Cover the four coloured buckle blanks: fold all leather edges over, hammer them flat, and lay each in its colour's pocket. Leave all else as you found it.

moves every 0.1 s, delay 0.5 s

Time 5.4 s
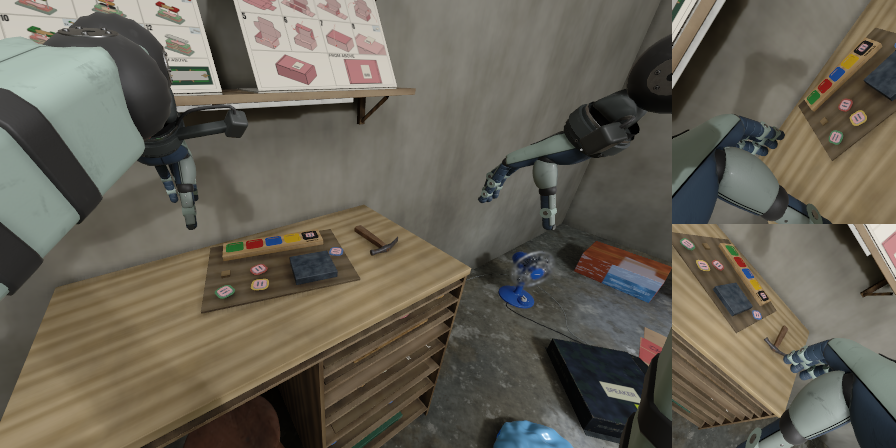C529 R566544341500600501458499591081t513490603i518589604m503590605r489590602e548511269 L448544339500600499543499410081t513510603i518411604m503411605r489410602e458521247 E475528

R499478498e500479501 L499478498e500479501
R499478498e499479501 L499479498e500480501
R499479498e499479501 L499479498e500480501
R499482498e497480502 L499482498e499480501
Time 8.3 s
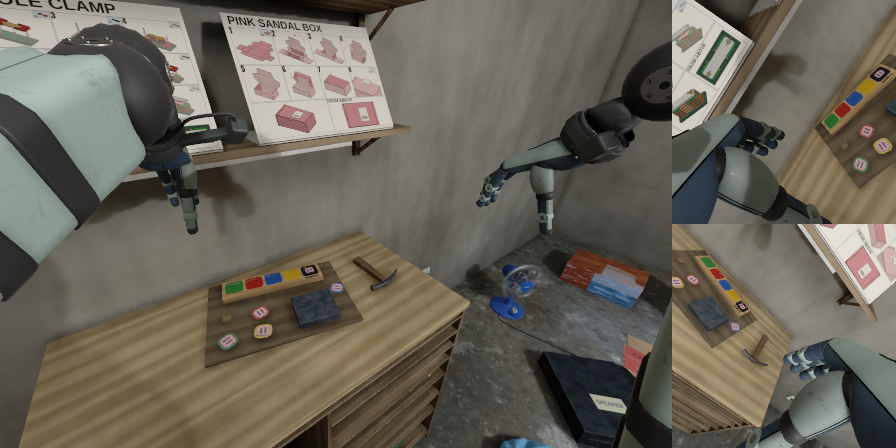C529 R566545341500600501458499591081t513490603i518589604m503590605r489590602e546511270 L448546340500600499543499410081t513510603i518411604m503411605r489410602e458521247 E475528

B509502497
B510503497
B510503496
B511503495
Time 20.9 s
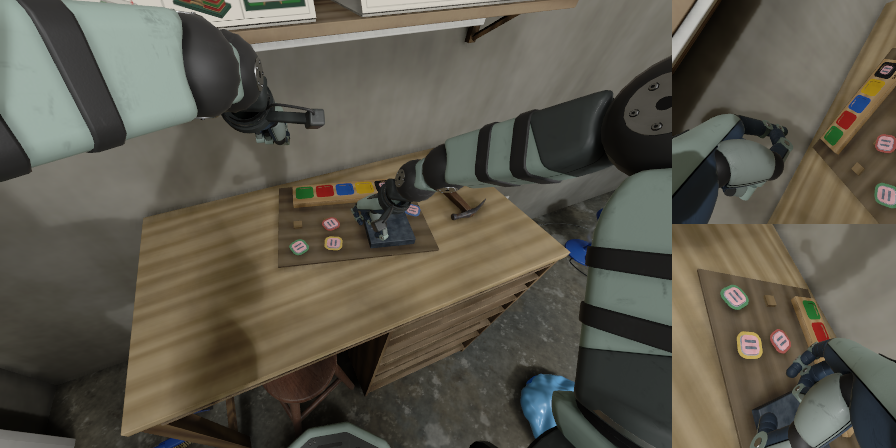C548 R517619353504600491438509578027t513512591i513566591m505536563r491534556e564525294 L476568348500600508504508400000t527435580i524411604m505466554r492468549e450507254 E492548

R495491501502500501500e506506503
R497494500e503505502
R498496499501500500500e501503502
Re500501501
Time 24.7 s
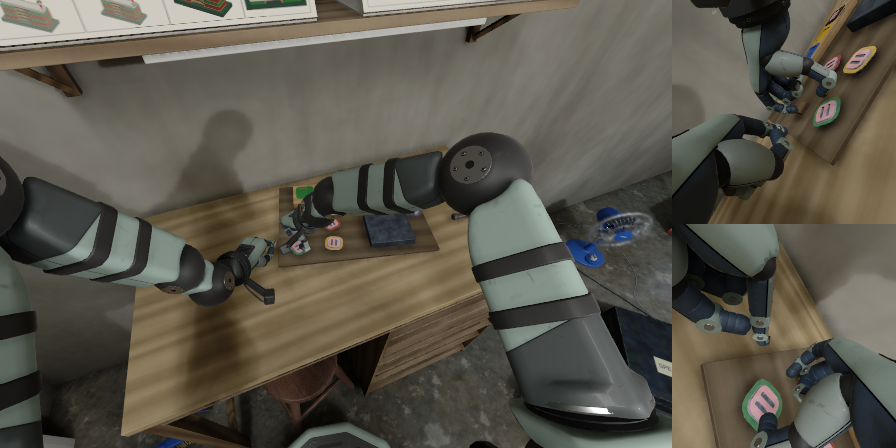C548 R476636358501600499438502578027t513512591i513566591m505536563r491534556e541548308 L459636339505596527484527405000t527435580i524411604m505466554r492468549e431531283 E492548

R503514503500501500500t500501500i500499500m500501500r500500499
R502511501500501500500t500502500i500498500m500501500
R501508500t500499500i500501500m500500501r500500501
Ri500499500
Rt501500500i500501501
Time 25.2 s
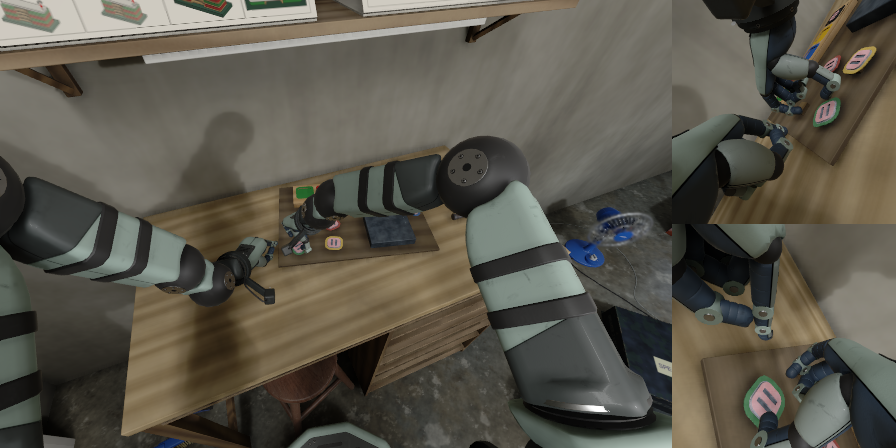C548 R477640359501600498438502579025t513513591i513565591m505536562r491534555e540551309 L459636339505596527484527405000t527435580i524411604m505466554r492468549e431532283 E492548

Ri500499501
Rt501504500i500496501
Rt501507500i501493501
Rt501507500i501490501
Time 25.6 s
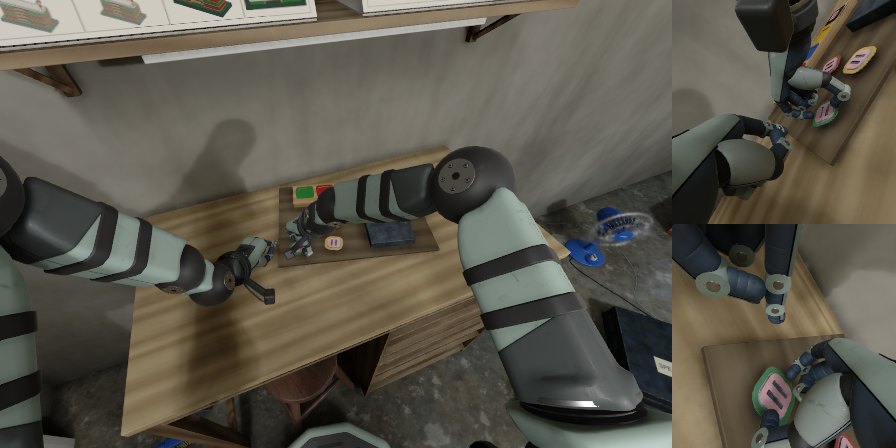C548 R477644360501600499439501579022t513515590i514563590m505537562r491534555e540553310 L459636339505596527484527405000t527435580i524411604m505466554r492468549e431532283 E492548

Rt500501500i500501501
Rt500503498i500499499m500500498r500500498
Rt500506498i500497498m500500497
Rt500504499i500499500r500500497
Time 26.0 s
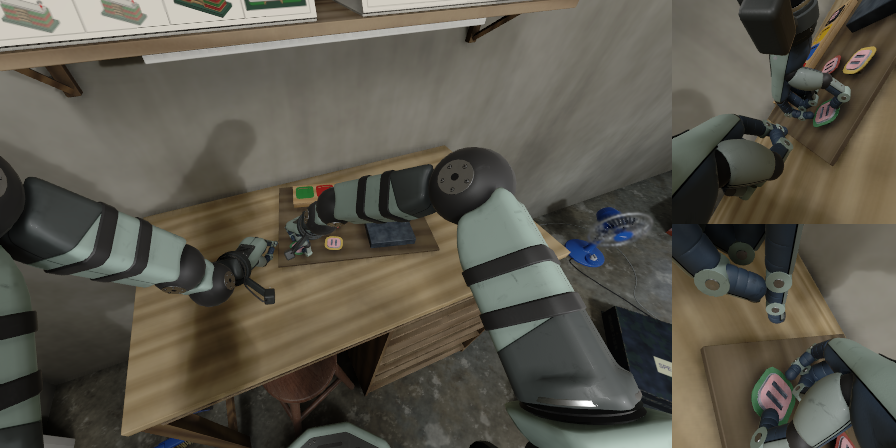C548 R477644360501600499439501579020t514516590i514561590m505536563r491534555e540553310 L459636339505596527484527405000t527435580i524411604m505466554r492468549e431532283 E492548

Ri500497500m500500497
R501502499m500500497r500500498
Rt500505498i501496499r500500498
Rm500500497r500500498
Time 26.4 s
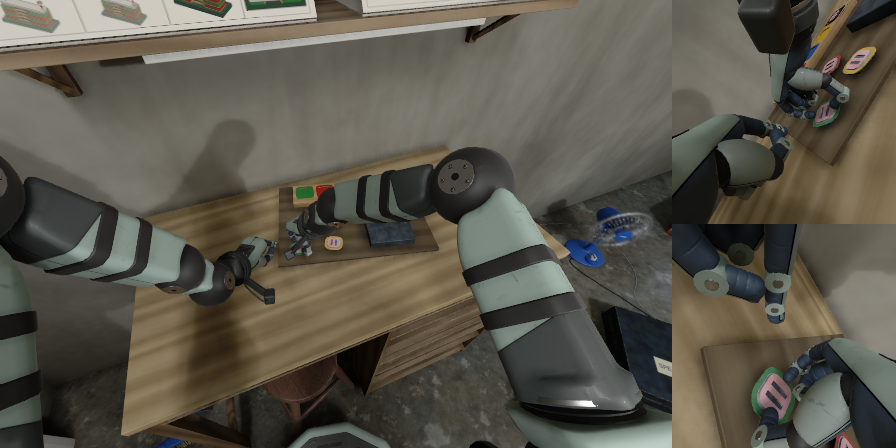C548 R477644360501600499439501579018t514517591i514559590m505536562r491534555e540553310 L459636340505596527484527405000t527435580i524411604m505466554r492468549e431532284 E492548

hold
R501501499m500500497r500501498
R500498499
R500494499
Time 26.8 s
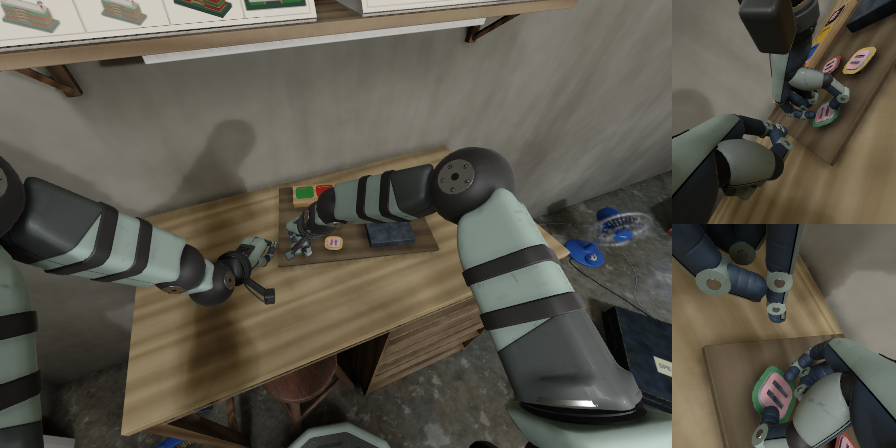C548 R477644360501600499439501579018t514517591i514559591m505537558r491534552e540553310 L459636340505596527484527405000t527435580i524411604m505466554r492468549e431532284 E492548

R500490499t500504499i500495499m500501499r500501498
R501488499500498500500t500506499i501492498m500501499 L502499498
R501490498500488500500e509499501 L506501496
R500494497500477500500 L511503494
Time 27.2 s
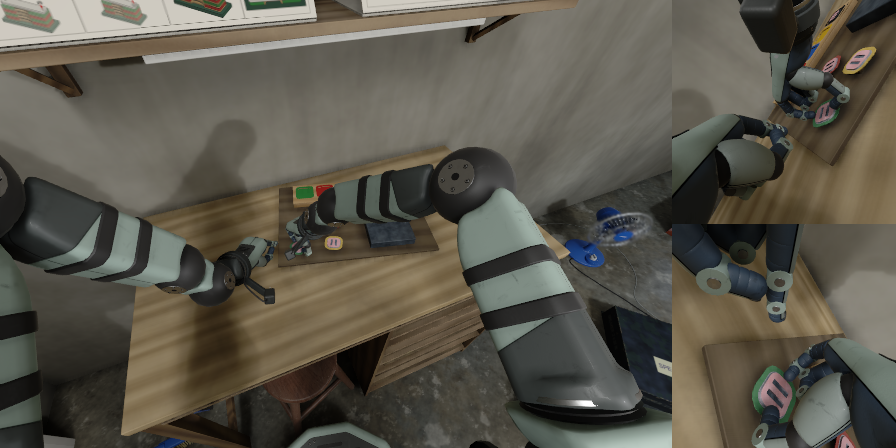C548 R478643360501600498439502579018t514518591i515560591m505537554r491534549e540553310 L459636340505596527484527405000t527435580i524411604m505466554r492468549e431532284 E492548

R500497498500472501500 L515504494
R500497498500471501500 L516503494
R500497497500471501500 L515503493
R499496497500471501500 L513503493
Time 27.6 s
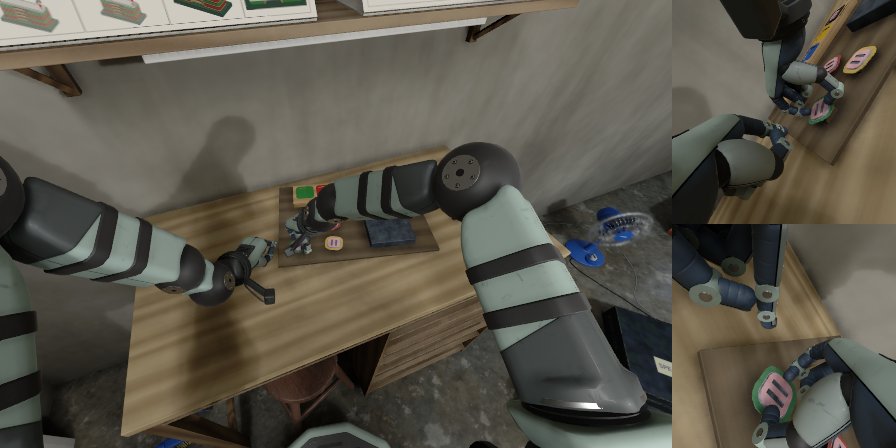C548 R478640360501600498437502577018t514518591i514560591m505537553r491535548e542551309 L460636339505596527484528405000t527435580i524411604m505466554r492468549e432532284 E492548

R500496497500470500500 L512503494
R500497497500472500500 L510502496
R500498498500483500500 L506501497
hold
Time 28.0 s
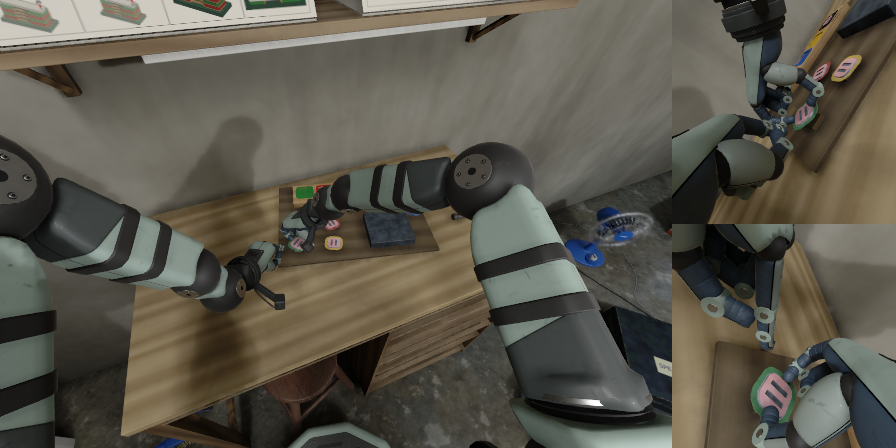C548 R477638359501600499409502541018t514518591i515559591m505538553r491535547e544553310 L466638336505596527484527405000t527435580i524411604m505466554r492468549e437532285 E492548

hold
R500499498500500500500
L501499499
hold
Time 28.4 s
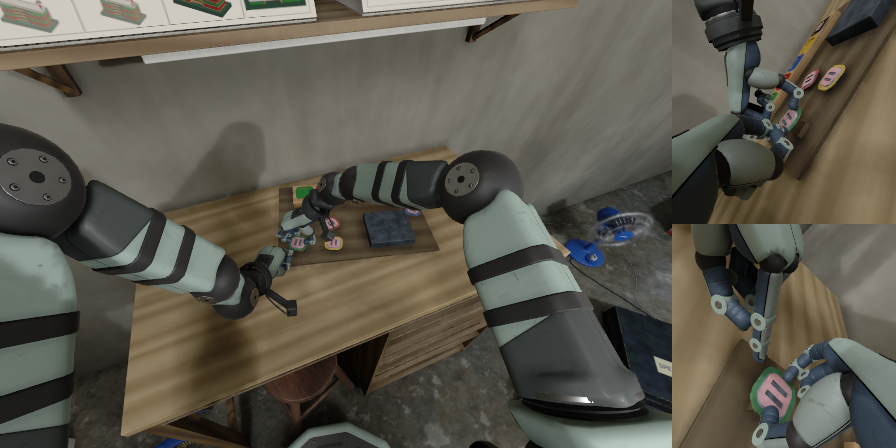C548 R477638358502600500400502506018t514518591i515559591m505538553r491535547e542556311 L470639335504596527484527405000t527435580i524411604m505466554r492468549e441533286 E492548

R500500499
hold
hold
R500499498
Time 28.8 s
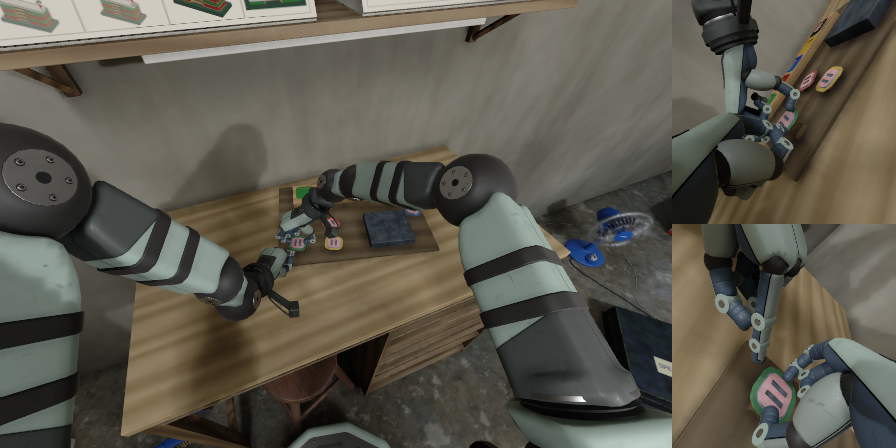C548 R477637358502600500400502505018t514518591i515559591m505538553r491535547e542556311 L470639335504596527484527405000t527435580i524411604m505466554r492468549e441533287 E492548

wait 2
R500506503 L501501502
R500513507500499500500 L501503504
R500515506 L501505505500501500500
R500511503 L501504505
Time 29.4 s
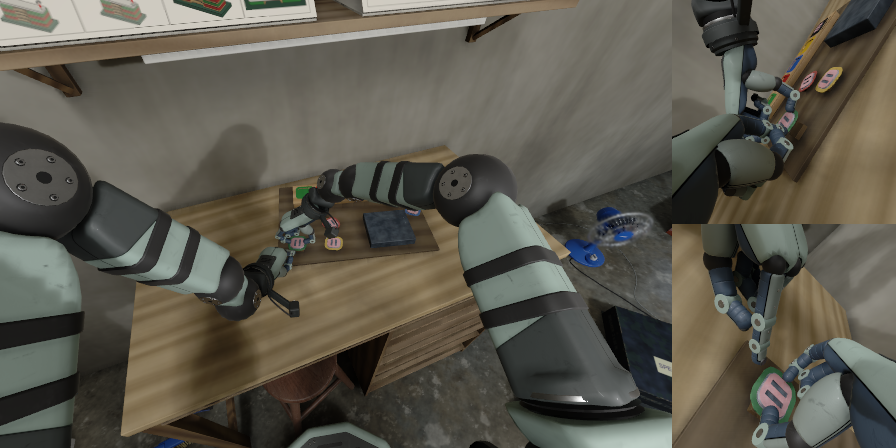C548 R477638358502600500400502505018t514518591i515559591m505538553r491535547e542556311 L470639335504596527484527405000t527435580i524411604m505466554r492468549e441533286 E492548

R500505499 L500503505
R501501498t500505498i500495498r500501500 L501502503
Rt500502499i500498499r500501500 L501501501
Rt500499500i500501500r500499500 L501500500
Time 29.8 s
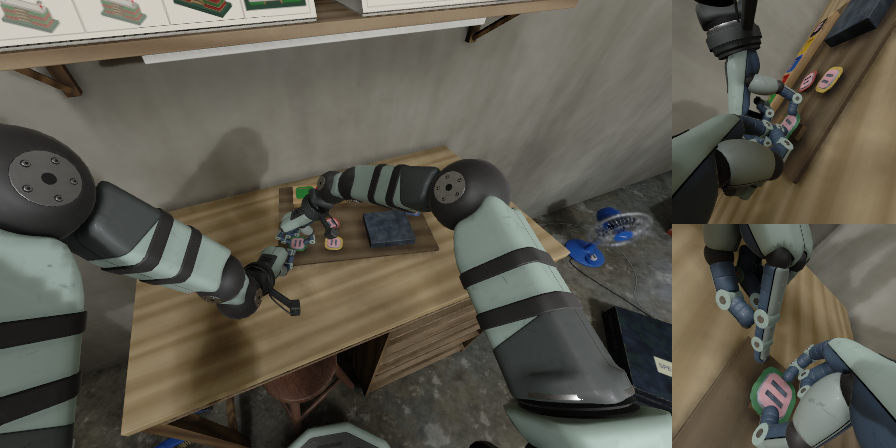C548 R477641360502600500400502504018t514518591i515559591m505538553r491535547e541561312 L470640336505596527484527405000t527435580i524411604m505466554r492468549e441535288 E492548

Rr500499500
Rt500498500i500501500
Rt500498500i500502500
Rt500496500i500504500
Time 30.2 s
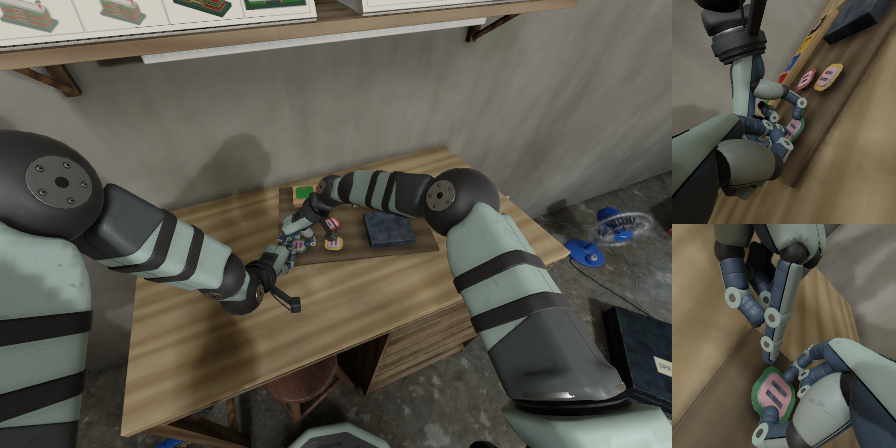C548 R477643361502600500400502504018t514518591i514559591m505538553r491536547e540562312 L471641338505596527484527405000t527435580i524411604m505466554r492468549e441536288 E492548

Rt498494500i499509500m500499503r500500502
Rt499491502i498513502m500500505r500499505
Rt499490504i498515504m500500505
Rt500494502i499507503m500500505r500499505
Rt500499501i500500502m500500504r500500504
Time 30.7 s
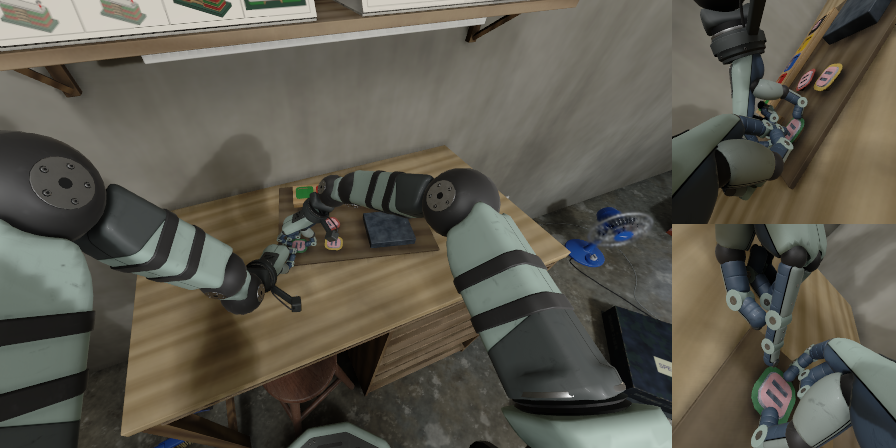C548 R477643361502600500400502504021t514516591i514560591m505538553r491535547e540562312 L471641339505596527484527405000t527435580i524411604m505466554r492468549e441536288 E492548

Rm500500504r500500503
Rm500500502
Ri500499500
hold
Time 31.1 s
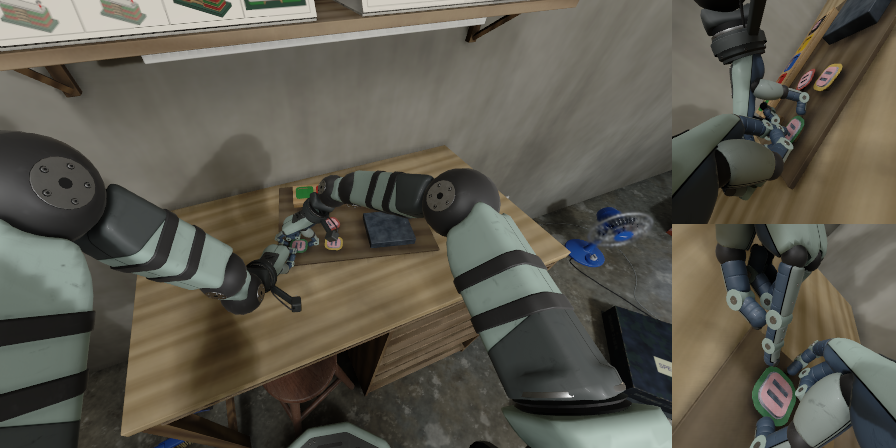C548 R477644361502600500400502504038t513506594i512575594m505537558r491534552e540562312 L471641339505596527484527405000t527435580i524411604m505466554r492468549e441536288 E492548

hold
R500496499494501501500 L501504509
R500494499489502501500 L503508517
R501500499492501500500 L503511517
R502505499497500500500 L502511510
R501506498 L501510503e497513507
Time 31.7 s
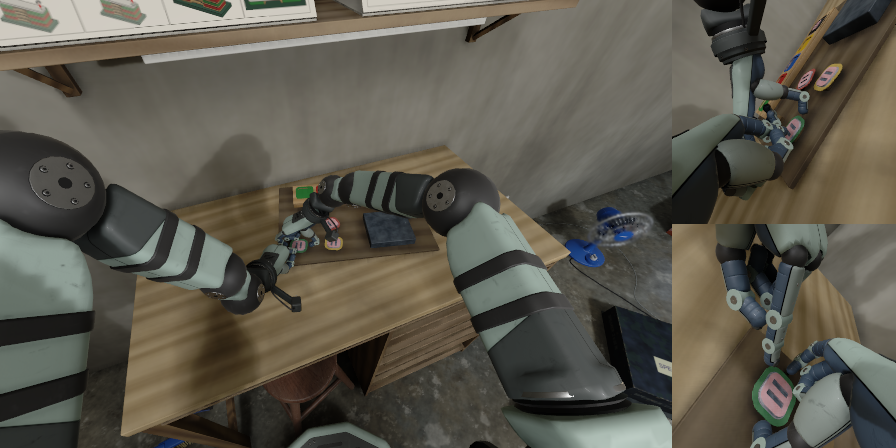C548 R477644361502600500400502504036t512506594i513573595m505537562r491534555e540562312 L471641339505596527484527405000t527435580i524411604m505466554r492468549e441536288 E492548

R501506498500500501500 L500509499
R500506499 L499512497i501498498
R501505500 L499514498i501498498
R501506500 L500513499i501500499
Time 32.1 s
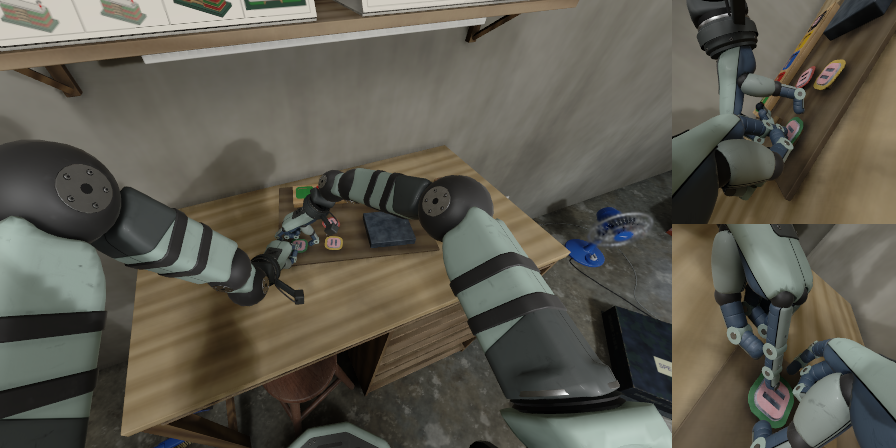C548 R477644360501599489400502505036t512506594i513573595m505537562r491534555e539566312 L472646345505596527483527405000t527435580i524411604m505466554r492468549e442541291 E492548

Li501504500
Rt500501499i500498498 Li501505500
Rt500505497i500495497 Li501508500
Ri500494497 Li501505500
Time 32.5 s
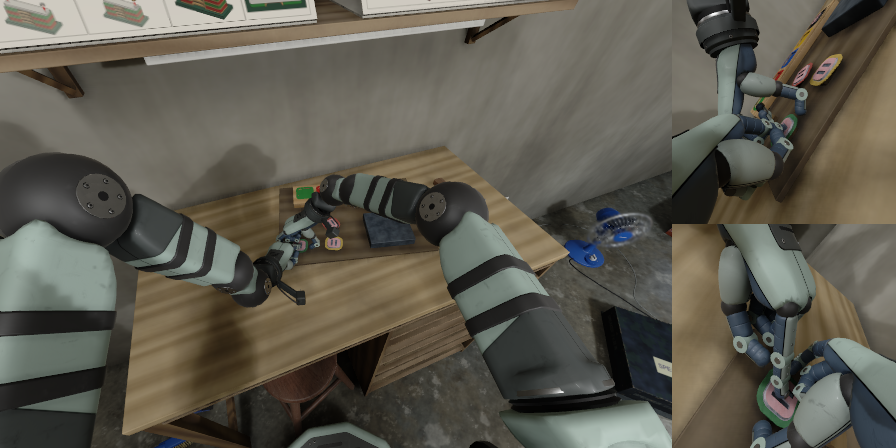C548 R477645361500599490400501505036t513506594i513573595m505537562r491534555e539569314 L472648346506595529484530406000t527435580i524405602m505466554r492468549e441545294 E492548

Rt500506498i501495499 Li501506501
Ri501496500 Li501507502
Rt500504499i500496500 Li501508503
R500502499i500498500 Li500509504
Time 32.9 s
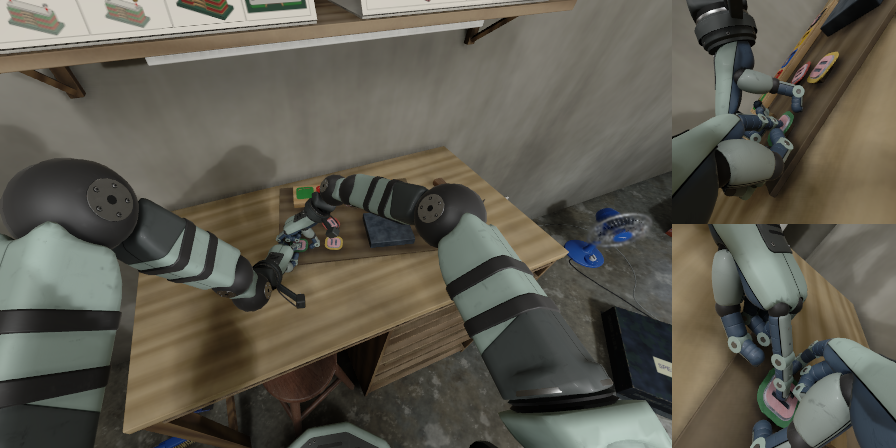C548 R477646362500599490400501505035t513506593i513572593m505537562r491534555e539569314 L471649346506595531484531406000t527435580i524402599m505466554r492468549e441546295 E492548

Rt500505499i501496499m500500498r500500498 Li500509505
Rt500507499i501493499m500500497 Li500510506
R500500499r500500497 Li500511506
R500499499t500507499m500500497
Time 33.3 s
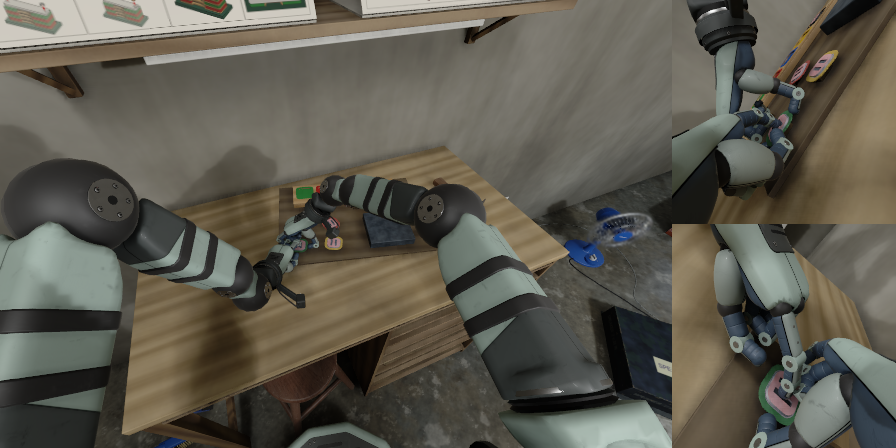C548 R477646361500599489400501505028t513512591i513567591m505537562r491534555e539569314 L471649346506595530484531406000t527435580i525402596m505466554r492468549e441546294 E492548

R500498500r500500498 Li500511505
R499497500t501508499i501495499m500500497r500500498 Li500511505
R499496500r500500498 Li500512505
Rm500500498r500500498
R499495500500500499500m500500498r500501498 Li501512505
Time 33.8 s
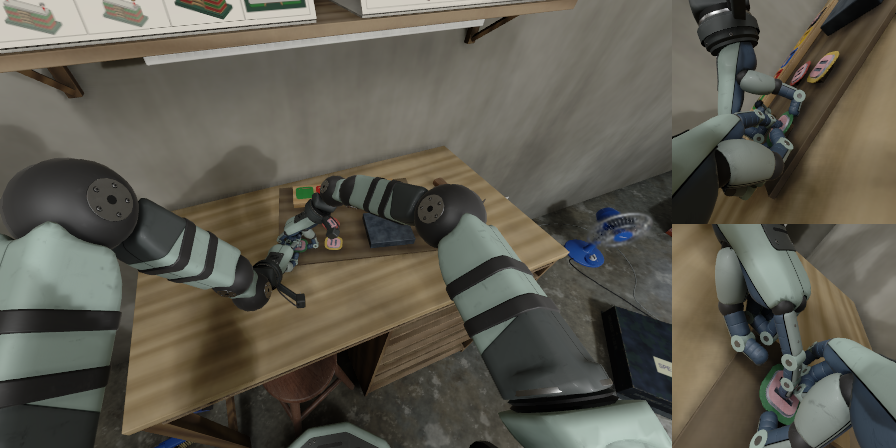C548 R477646361500599489400501505025t513513590i513564591m505537559r491534553e539569314 L472649346506595531484531406000t527435580i524403599m505466554r492468549e441545294 E492548

R499495500500500498500m500500498r500501498 Li501513505
R499495500500500497500
R499498500500500497500t500506499m500501498r500501498 Li500514505
R499498500500500496500t501504499i500498499m500501500r500501499
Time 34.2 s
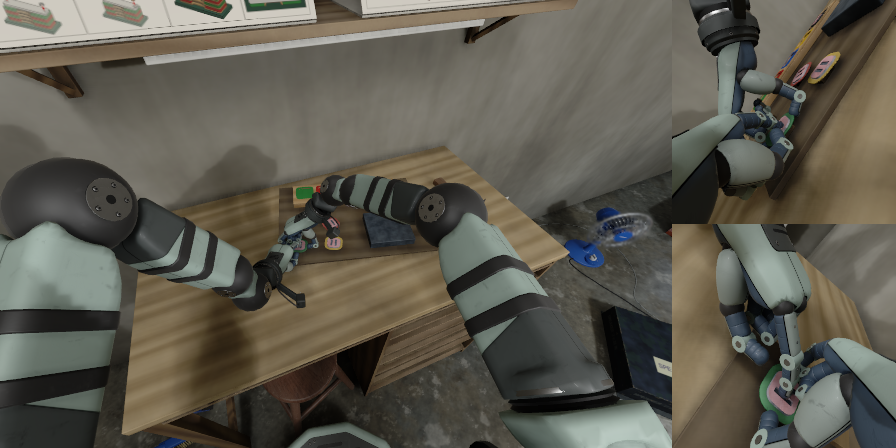C548 R477646361501599489400501505024t513514591i514563591m505537556r491534550e539569314 L472648346506595531484531406000t527435580i524404600m505466554r492468549e441545294 E492548

R499498500500500495500m500500501r500500501 Li499515506
R499498500500500495500m500499502 Li499516506
R499499500500500496500t501507499i500497500 Li499517506
R500500500500500496500i500497500 Li499517505
